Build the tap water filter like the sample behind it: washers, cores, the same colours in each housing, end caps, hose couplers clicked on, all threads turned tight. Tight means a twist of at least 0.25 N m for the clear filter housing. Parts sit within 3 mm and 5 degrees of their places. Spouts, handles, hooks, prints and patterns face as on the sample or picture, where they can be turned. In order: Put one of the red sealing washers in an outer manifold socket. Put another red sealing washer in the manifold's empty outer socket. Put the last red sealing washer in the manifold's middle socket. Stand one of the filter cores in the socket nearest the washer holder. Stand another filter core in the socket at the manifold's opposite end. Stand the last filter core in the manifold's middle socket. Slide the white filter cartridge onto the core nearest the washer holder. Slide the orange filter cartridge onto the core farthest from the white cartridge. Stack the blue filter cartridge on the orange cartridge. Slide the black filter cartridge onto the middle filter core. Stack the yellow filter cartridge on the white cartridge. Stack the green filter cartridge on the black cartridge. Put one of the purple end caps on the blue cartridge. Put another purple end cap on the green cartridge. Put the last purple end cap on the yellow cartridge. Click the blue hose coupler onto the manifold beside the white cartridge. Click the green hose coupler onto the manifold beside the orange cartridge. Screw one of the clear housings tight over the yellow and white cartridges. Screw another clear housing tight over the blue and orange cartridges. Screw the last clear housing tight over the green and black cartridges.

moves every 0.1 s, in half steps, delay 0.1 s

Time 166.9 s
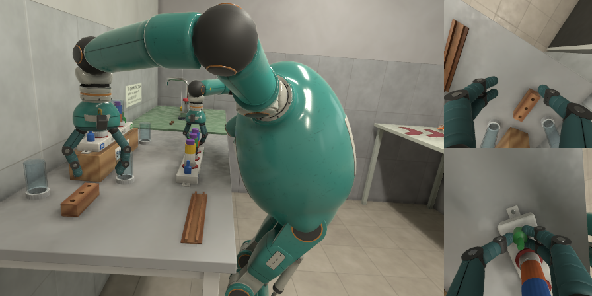C516 R475581556502600502596499472011t500486643i512514646m488515645e513522618 L436556399499600500411499455066t500542646i512459647m488459646e499490360

R498502501500500500500
R500498500 L497500502
R500502500500500500500 L498498501
hold
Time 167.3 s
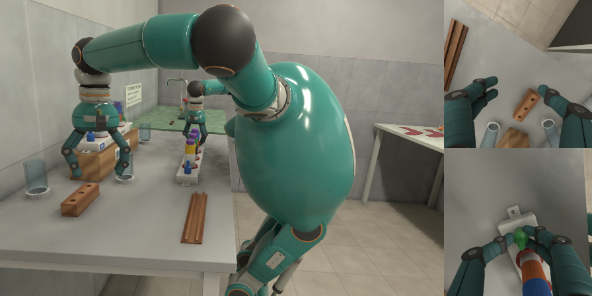C516 R475581556502600502596498472011t500487643i512515646m488515645e513522618 L435556399500600500411500455066t500542646i512459647m488459646e499490360

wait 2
R503498498
R503496498
R502496499
hold
